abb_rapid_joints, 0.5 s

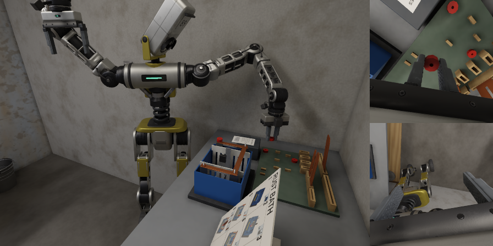R joints -9 138 49 92 -37 111 -141, 313 -255 564, 0 0 -100, 0 -100 0, 110. L joints 46 119 -79 110 -79 56 -5, 198 554 151, 0 0 -100, -8 100 0, 25. Torso joints 472. Base. Camera 1059 177 601, -92 -4 -39, -3 100 -2
T_ROB_R: MoveAbsJ [-9.4,138.3,48.9,91.6,-36.7,111.5,-141.3], vmax, fine, tool0;
T_ROB_R: g_MoveTo 110.0;
T_ROB_L: MoveAbsJ [45.5,118.6,-79.0,109.8,-79.3,56.4,-5.5], vmax, fine, tool0;
T_ROB_L: g_MoveTo 24.6;
Set_torso [471.9];
Set_base [0.0,0.0,0.0];

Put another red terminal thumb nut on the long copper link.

T_ROB_R: MoveAbsJ [-9.5,138.4,48.9,91.3,-36.6,111.6,-141.4], vmax, fine, tool0;
T_ROB_L: MoveAbsJ [42.3,117.2,-61.0,121.9,-80.2,67.0,47.2], vmax, fine, tool0;
T_ROB_L: g_MoveTo 0.1;
Set_torso [471.0];
